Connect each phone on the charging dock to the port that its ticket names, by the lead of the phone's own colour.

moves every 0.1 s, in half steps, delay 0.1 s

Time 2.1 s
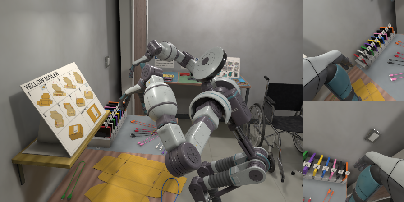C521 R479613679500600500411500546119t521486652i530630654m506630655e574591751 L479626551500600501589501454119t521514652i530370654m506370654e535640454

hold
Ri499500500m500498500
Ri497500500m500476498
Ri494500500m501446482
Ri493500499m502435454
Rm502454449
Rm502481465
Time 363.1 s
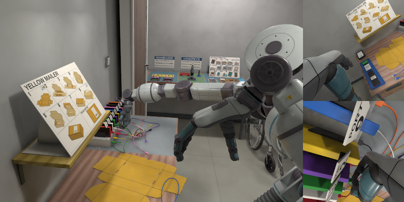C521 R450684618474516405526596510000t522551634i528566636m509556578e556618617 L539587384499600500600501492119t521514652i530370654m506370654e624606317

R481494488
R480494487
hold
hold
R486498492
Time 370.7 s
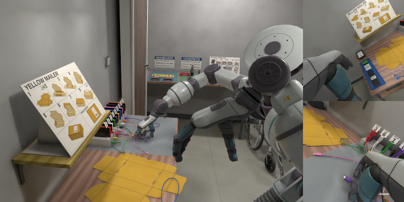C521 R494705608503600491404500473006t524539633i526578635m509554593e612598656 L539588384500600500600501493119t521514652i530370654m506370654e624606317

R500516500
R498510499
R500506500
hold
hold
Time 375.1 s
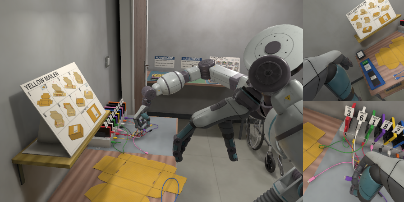C521 R493685609540586470417548527000t524552634i528568636m509557578e599589651 L539588384499600500600501493119t521514652i530370654m506370654e624606317

R475472526490528477500t502512493i502488493
R475476532487530477500t502512493
R473482535485530480500m500500501
R472484539482528484500
R472484539482528484500
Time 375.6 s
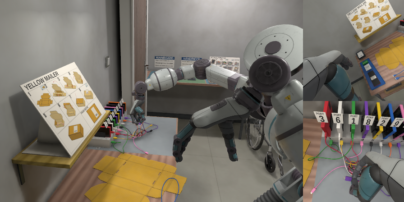C521 R486678615545573449437566540000t525551634i529567636m509556578e590588646 L539588384499600500600501493119t521514652i530370654m506370654e624606317

R474484540481530482500
R473486537480530484500
R475488539481530485500
R473488537481530485500
R475496532480528487500
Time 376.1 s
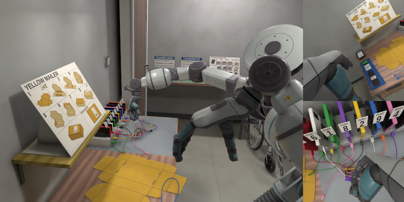C521 R479674624538556426459581541000t525551634i529567636m509556578e581592642 L539588384499600500600501493119t521514652i530370654m506370654e624606317

R473504522477528490500
R473514515477530494500t501514492i501487492e474530485
R473522509475530496500t501512493i501488493
R475524506474530497500
R475526506474530497500t501514492i501487492
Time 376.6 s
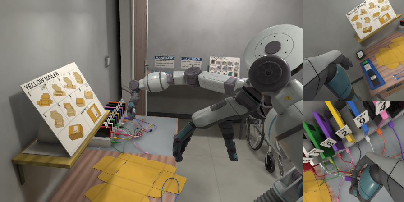C521 R472675628522539410474591533000t526551634i530567636m509556578e574600637 L539588384499600500600501493119t521514652i530370654m506370654e624606317

R474524507474530500500
R474524505473530499500
R475524506474530497500t503516490i504484490
R474524505474530497500t503519488i504482489
R474524505476530499500t503515491i503485491m500500499
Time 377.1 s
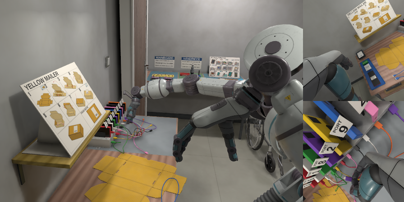C521 R463681629495514401483597515000t524552634i527568636m509556578e572612634 L539588384499600500600501493119t521514652i530370654m506370654e624606317

R472524503477528500500t502514492i503487492
R473520502483522499500
R476516499488514499500
R481510498t502513493i502488493
R487506497497504500500m500500501
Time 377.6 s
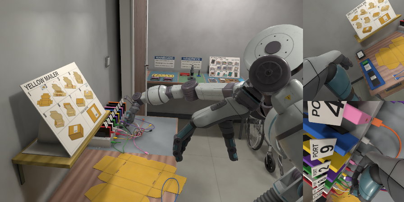C521 R456685630476499403485599502000t524551634i527568636m509556578e570622630 L539587384499600500600501493119t521514652i530370654m506370654e624606317

hold
R499502502
hold
hold
hold
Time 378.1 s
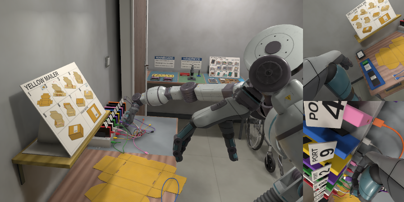C521 R454686630475498403485599502000t524551634i527568636m509556578e568624628 L539587384499600500600501493119t521514652i530370654m506370654e624606317

hold
hold
hold
hold
hold
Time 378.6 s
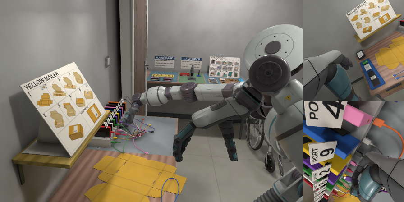C521 R454686630475498403485599502000t524551634i527568636m509556578e568624628 L539588384499600500600501493119t521514652i530370654m506370654e624606317

hold
R501500498 B500498501
R502500497 B500497501
R502500497 B500496502
R504500498 B501495502
